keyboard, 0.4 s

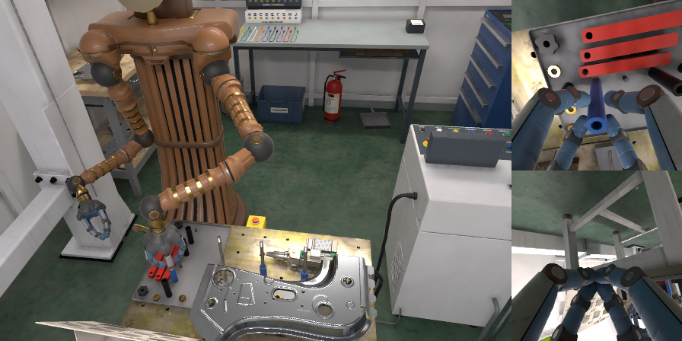R -767 1239 1143, 51 58 -64, 74 -67 -2, 6, tips 0 -14 178, 11 -2 179, 1 11 178, -10 -1 179. L -387 1106 877, 0 100 1, -40 -1 91, 34, tips 0 27 179, 25 0 179, 0 -26 179, -25 0 179. Base. Camera 1233, -3 62 79, 100 5 0

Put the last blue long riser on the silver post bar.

R> x6 L> f4 w1 x15 thumb 0 -7 -1 index -7 0 -1 middle 0 7 -1 ring 8 0 -1
